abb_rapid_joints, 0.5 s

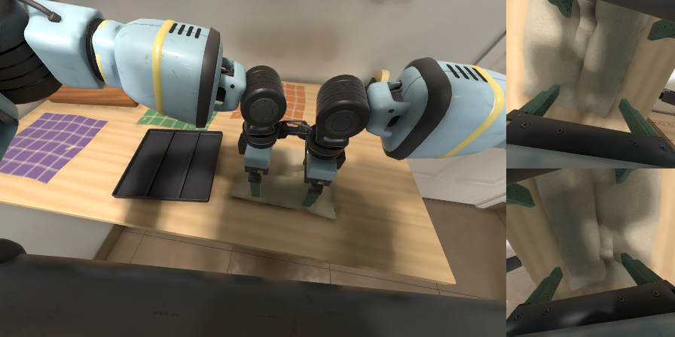R joints 126 32 -96 114 91 -85 -3, 446 -106 53, 0 -1 -100, 100 -9 0, 108. L joints 138 13 -110 101 104 -70 -13, 460 11 54, -1 -2 -100, -99 10 1, 110. Torso joints 339. Base. Head 5 55. Camera 208 6 429, 57 5 -82, 9 -100 0
T_ROB_R: MoveAbsJ [125.8,31.9,-96.4,114.1,91.3,-85.4,-2.6], vmax, fine, tool0;
T_ROB_R: g_MoveTo 107.7;
T_ROB_L: MoveAbsJ [138.0,13.3,-110.5,101.0,103.9,-70.2,-13.4], vmax, fine, tool0;
T_ROB_L: g_MoveTo 109.5;
Set_torso [339.3];
Set_base [0.0,0.0,0.0];
Set_head [5.0,55.0];

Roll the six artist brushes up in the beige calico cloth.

T_ROB_R: MoveAbsJ [123.7,30.9,-97.4,116.4,88.7,-83.7,0.9], vmax, fine, tool0;
T_ROB_L: MoveAbsJ [136.8,13.3,-112.0,104.3,101.0,-68.4,-9.3], vmax, fine, tool0;
Set_base [0.1,0.0,0.0];
